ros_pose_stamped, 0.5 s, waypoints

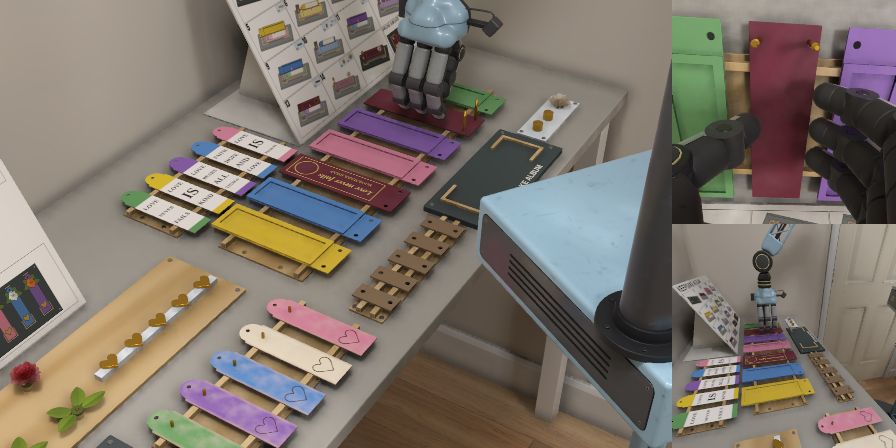R 686 -6 49, -1 1 -100, -54 84 1, 39, tips 0 -31 175, 30 31 178, 0 31 178, -30 31 178. Camera -551 719 853, 73 -33 -60, -41 -91 -1
pose: {position: {x: 0.6862, y: -0.0056, z: 0.0488}, orientation: {x: 0.284, y: -0.959, z: -0.005, w: 0.005}}
gripper: {position: 0.0388}
thumb: {thumb_x: 0.0000, thumb_y: -0.0311, thumb_z: 0.1748}
index: {index_x: 0.0303, index_y: 0.0310, index_z: 0.1776}
middle: {middle_x: 0.0000, middle_y: 0.0310, middle_z: 0.1776}
ring: {ring_x: -0.0303, ring_y: 0.0310, ring_z: 0.1776}

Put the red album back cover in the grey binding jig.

pose: {position: {x: 0.6853, y: -0.0045, z: 0.0354}, orientation: {x: 0.283, y: -0.959, z: -0.002, w: 0.004}}
gripper: {position: 0.0427}
thumb: {thumb_x: 0.0000, thumb_y: -0.0342, thumb_z: 0.1757}
index: {index_x: 0.0303, index_y: 0.0318, index_z: 0.1783}
middle: {middle_x: 0.0000, middle_y: 0.0318, middle_z: 0.1783}
ring: {ring_x: -0.0303, ring_y: 0.0318, ring_z: 0.1783}
